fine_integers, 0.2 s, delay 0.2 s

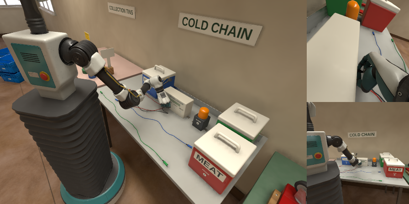R 327 -576 41, 22 -17 -96, -81 -57 -9, 1, tips 12 35 106, 19 56 108, 6 45 63, -10 43 55, -22 42 50. Base. Camera -613 -629 771, 79 14 -60, 20 -98 4
32678,-57626,4110,27154,-14287,4299,77,1221,3470,10608,1854,5573,10780,643,4521,6268,-1001,4283,5532,-2217,4172,5026,0,0,0

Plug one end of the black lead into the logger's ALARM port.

33141,-57770,4134,26583,-15190,4132,0,1829,5372,9405,2361,3568,9174,642,4504,6213,-1063,4264,5565,-2117,4172,5126,10,-13,2
